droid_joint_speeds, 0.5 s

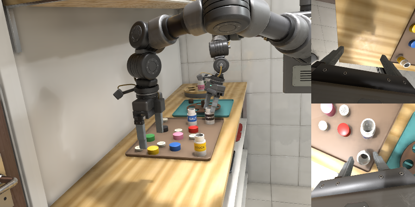R joints 94 17 -107 122 -65 -23 152, 456 -63 81, 26 22 -94, 64 -76 0, 58. L joints 130 59 -142 93 -73 19 117, 480 540 181, 0 0 -100, 0 -100 0, 110. Torso joints 763. Base. Camera 121 1273 504, 40 -88 -27, -92 -39 -10

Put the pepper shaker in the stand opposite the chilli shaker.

[-0.04, -0.01, -0.06, -0.04, 0.06, -0.05, -0.05, 0.47, 0.01, 0.00, 0.00, 0.00, -0.01, 0.01, 0.00, 0.00, -0.007, 0.000, 0.000, 0.000]
